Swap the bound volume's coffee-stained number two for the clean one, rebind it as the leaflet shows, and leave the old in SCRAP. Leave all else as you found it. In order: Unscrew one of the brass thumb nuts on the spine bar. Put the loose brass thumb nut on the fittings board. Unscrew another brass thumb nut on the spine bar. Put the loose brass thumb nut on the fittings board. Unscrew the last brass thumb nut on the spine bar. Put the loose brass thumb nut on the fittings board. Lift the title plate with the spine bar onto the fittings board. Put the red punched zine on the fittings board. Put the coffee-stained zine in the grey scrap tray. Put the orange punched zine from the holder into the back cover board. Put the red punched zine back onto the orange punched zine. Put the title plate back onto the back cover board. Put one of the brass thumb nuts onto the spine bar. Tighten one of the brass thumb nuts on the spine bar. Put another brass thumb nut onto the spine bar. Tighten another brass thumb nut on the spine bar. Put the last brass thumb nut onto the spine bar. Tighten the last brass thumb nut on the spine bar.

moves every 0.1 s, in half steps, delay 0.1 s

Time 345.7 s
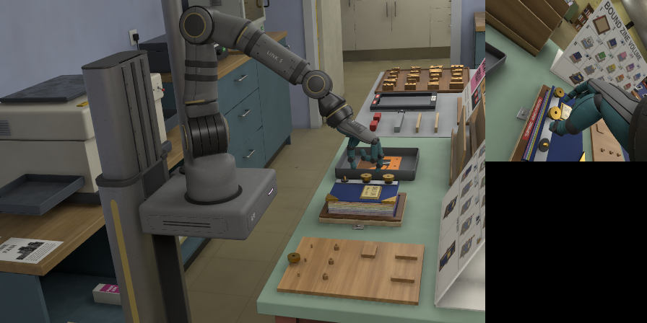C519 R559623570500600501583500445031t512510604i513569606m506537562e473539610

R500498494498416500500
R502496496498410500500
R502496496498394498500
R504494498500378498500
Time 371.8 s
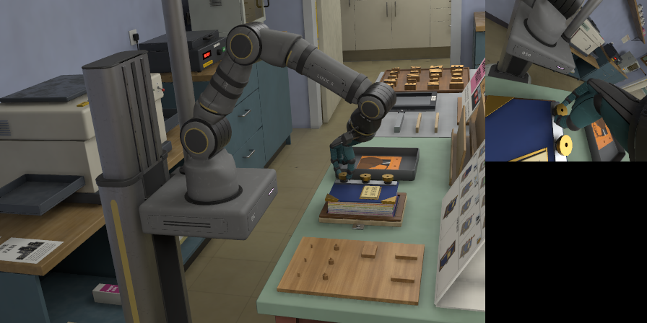C519 R547627574500600500455500589010t511523604i513554605m506537559e500549587

R500498498502652500500m500500497
R500498498502656498500
R500498498502656498500
R500500496502658498500t504513497i501487496m500500498
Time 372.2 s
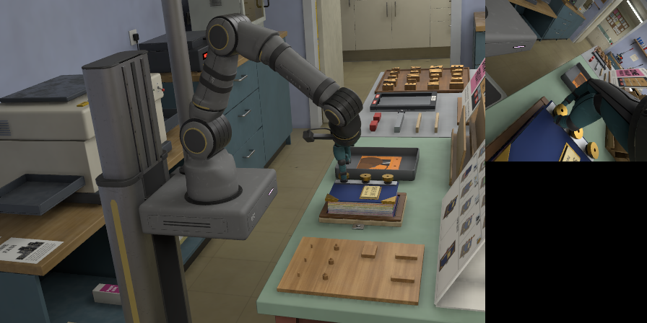C519 R547627574500600500531501595010t511523604i513554605m506537556e488543590

R498500498502656500500
R498500498502654500500
R498500498500650500500t503513496m500501498
R498500498500636500500
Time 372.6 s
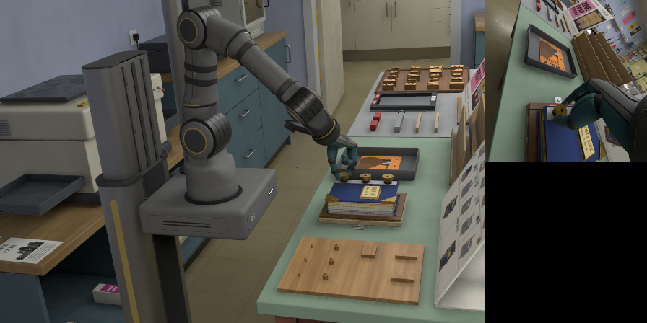C519 R547627574499600500591500540010t512523604i513554605m506537554e471539598

R498498498498620498500
R500496500498606496500
R502498500498600498500
R502498500498600498500
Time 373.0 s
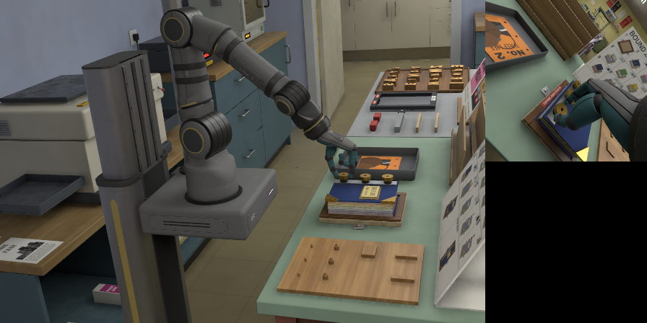C519 R547627574499600501596501473010t513524604i512555606m506538553e462539608

R502498498500602500500
R500500498500616500500
R500502498500632502500
R500504498500646502500
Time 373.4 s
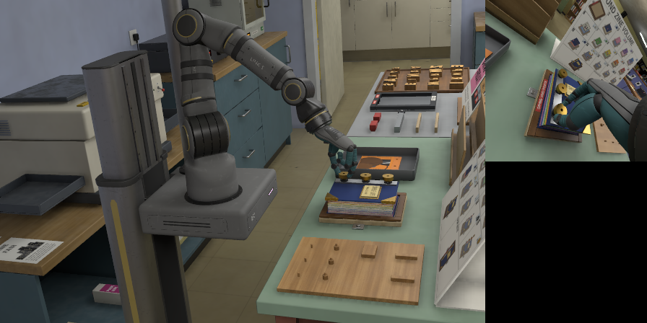C519 R547627574501600501568500427010t513524604i512555606m506538553e468544627

R500506498500652502500
R498506498500654502500
R498504498500656502500
R500502498500656502500
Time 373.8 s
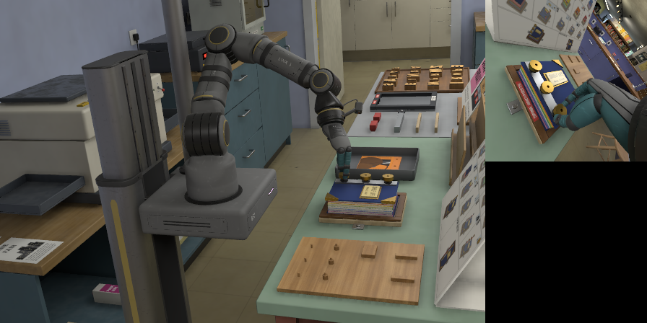C519 R547627574501600500495500400010t513523604i513554605m506538552e486559646

R500500498500654500500
R500500498500638500500
R500500498502616500500
R502500498502596500500
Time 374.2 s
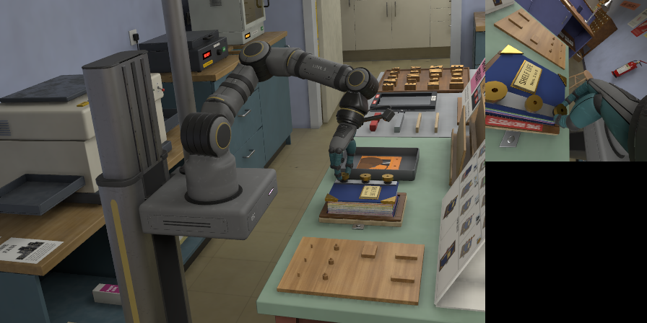C519 R547627574500600499423500436010t513523604i513554605m506538552e506571644

R502498498502582500500
R502498498502562500500
hold
hold
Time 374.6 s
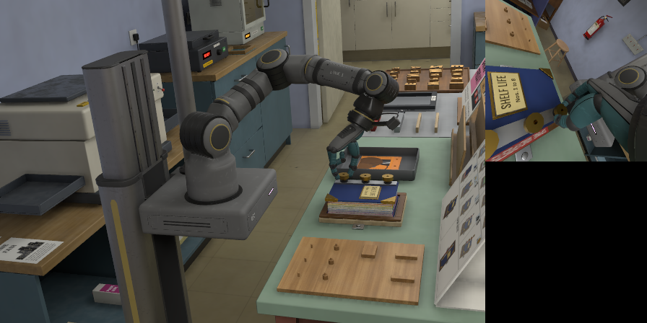C519 R547628574499600500402499479010t512523604i513554605m506538552e516576636

hold
hold
R500498498500484498500t502511497i502489496
R500498498500466496500t501505499i501495499
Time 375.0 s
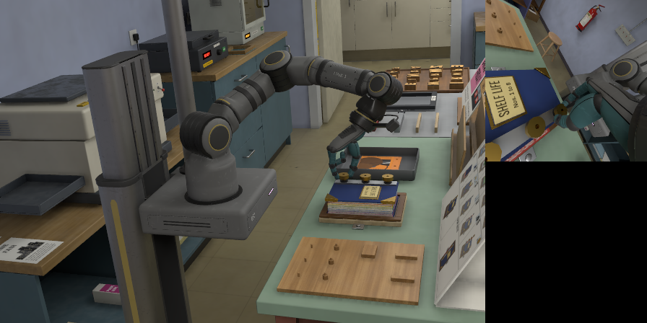C519 R547628574499600500401499486010t512523604i513554605m506538552e517576635

R500498498500440496500t500499500i500501500
R502498498500416498500
R502498498500392498500t500499500i500502500e422460555
R502496498500372500500t499498500i500502500
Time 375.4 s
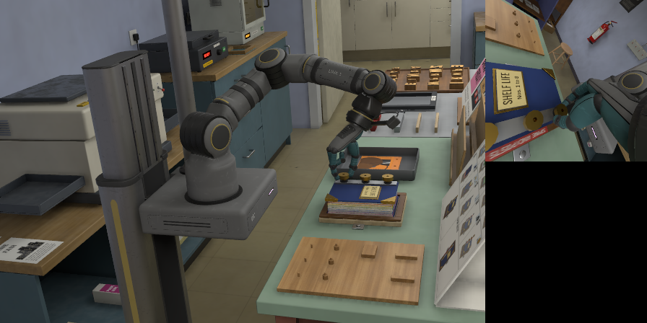C519 R547628574500600500407500463013t513521604i512556606m506538552e513574639

R500496498500360500500t499497500i500503500
R500496498500354500500
R500498500500354500500t500499500i500503500m500499504
R500498500500354498500m500498506
